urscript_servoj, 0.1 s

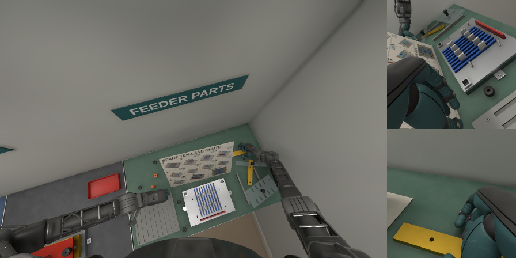R joints 8 25 -12 38 -79 45 112, 411 -337 17, -13 47 -87, 97 24 -1, 26, tips 16 18 106, 16 75 107, 6 44 74, -10 40 66. L joints -5 66 -71 117 26 -17 -14, 132 179 137, 0 0 -100, -21 98 0, 13, tips 15 -33 124, 21 -61 125, 4 -60 125, -13 -61 122. Torso joints 734. Base. Head 0 69. Camera 216 0 992, 36 0 -93, 0 -100 0
servoj([0.1438, 0.4358, -0.2177, 0.6574, -1.3709, 0.7925, 1.9490]) # right
rq_move(186) # right
set_thumb([0.016, 0.018, 0.106]) # right
set_index([0.016, 0.075, 0.107]) # right
set_middle([0.006, 0.044, 0.074]) # right
set_ring([-0.010, 0.040, 0.066]) # right
servoj([-0.0815, 1.1479, -1.2412, 2.0463, 0.4619, -0.2888, -0.2509]) # left
rq_move(222) # left
set_thumb([0.015, -0.033, 0.124]) # left
set_index([0.021, -0.061, 0.125]) # left
set_middle([0.004, -0.060, 0.125]) # left
set_ring([-0.013, -0.061, 0.122]) # left
set_torso([0.734])
set_base([0.000, 0.000, 0.0000])
set_head([0.0004, 1.2005])

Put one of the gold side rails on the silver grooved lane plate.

servoj([0.1740, 0.4058, -0.2111, 0.5862, -1.3589, 0.7890, 1.8949]) # right
set_thumb([0.016, 0.018, 0.107]) # right
set_index([0.017, 0.075, 0.108]) # right
rq_move(223) # left
set_index([0.021, -0.060, 0.124]) # left
set_middle([0.004, -0.061, 0.125]) # left
set_base([0.000, 0.000, -0.0001])
set_head([0.0016, 1.1975])
